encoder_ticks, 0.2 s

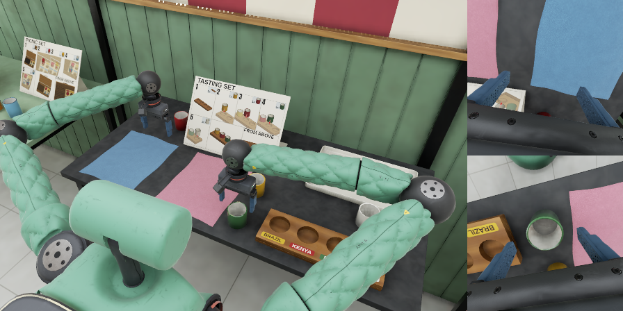R joints 110 33 -94 130 -73 85 -85, 513 -6 102, 0 0 -100, 0 100 0, 100. L joints 113 68 -100 109 101 -98 39, 697 442 138, 1 0 -100, 3 100 0, 110. Torso joints 490. Base. Camera -196 -357 971, 68 35 -64, 45 -89 -1
3299,2428,981,3527,1219,3013,1085,100,3332,2825,914,3283,3199,936,2488,110,490,0,0,2048

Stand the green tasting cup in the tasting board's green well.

3278,2427,955,3536,1179,2994,1093,92,3320,2808,919,3222,3184,953,2381,110,491,0,0,2048
